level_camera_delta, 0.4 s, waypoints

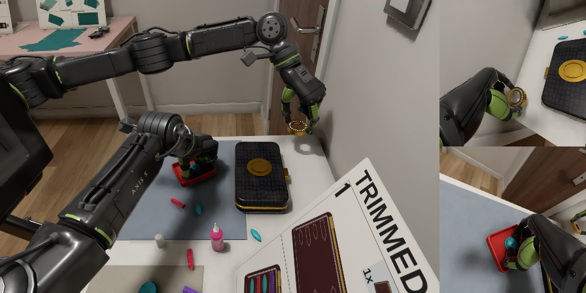R -83 466 458, 0 100 0, 42 0 91, 13, tips 17 24 107, 18 61 108, 6 44 67, -10 41 60, -22 40 54. L 169 388 518, 1 100 -1, -69 1 73, 28, tips 14 -17 124, 15 -76 125, 7 -46 63, -10 -43 56, -22 -42 51. Base. Camera 475, -4 66 75, 100 5 0

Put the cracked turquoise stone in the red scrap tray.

R499500500500499500504t500498500i500504500m500500500r500500500l501500500 L500500500500500500485t502487498i501512498m500500500r501501500l500500500 B500500500
